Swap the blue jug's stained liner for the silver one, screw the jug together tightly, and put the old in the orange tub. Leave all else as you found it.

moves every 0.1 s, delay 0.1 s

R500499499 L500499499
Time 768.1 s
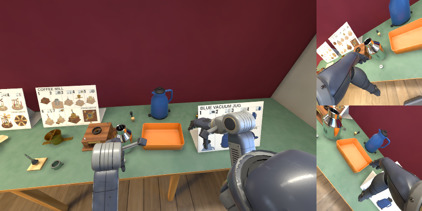C540 R542628338500600500458500591096t515488623i521606624m504606625r487607622l472604602e568635268 L453633317500600500542500409096t515512623i521394624m504394625r487393622l472396602e464635237 E475539

R499496499 L500497499
R499489498e501491501 L499490498e500491501
R500481498e500483500 L499481498e500482500
R500477498e501478501 L499476499e501478501
R499477498e502478502 L500477498e501479502
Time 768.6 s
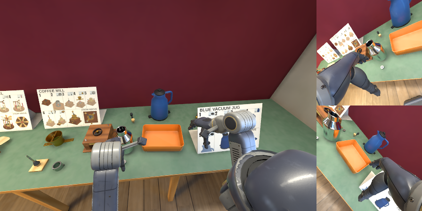C540 R542627338500600500458500591096t515488623i521606624m504606625r487607622l472604602e569634269 L453631317500600500542500409096t515512623i521394624m504394625r487393622l472396602e464635238 E475539

R499480499e499480500 L500481499e499480499
R500487499e495485496 L499488499e498485496
R500496499
hold
hold
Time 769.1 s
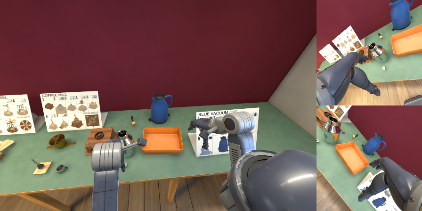C540 R542628339500600500458500591096t515488623i521606624m504606625r487607622l472604602e568635268 L453633317500600499542500409096t515512623i521394624m504394625r487393622l472396602e464635237 E475539

hold
hold
B502501498
B508505492
B518511482
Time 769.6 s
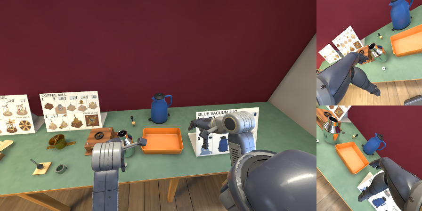C540 R542628339500600500458500591096t515488623i521606624m504606625r487607622l472604602e567635269 L453632317500600500542500409096t515512623i521394624m504394625r487393622l472396602e463635238 E475539

B528516471
B537521463
B545525456
B551528450
B554529446
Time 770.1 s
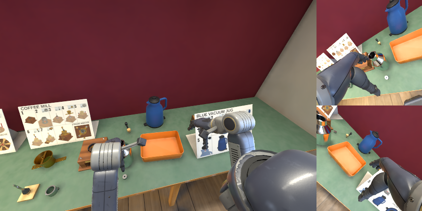C540 R542628339500600500458500591096t515488623i521606624m504606625r487607622l472604602e568635269 L453633317500600500542500409096t515512623i521394624m504394625r487393622l472396602e464635238 E475539

B555530445
B555530445
B554529446
B550527450
B544524456
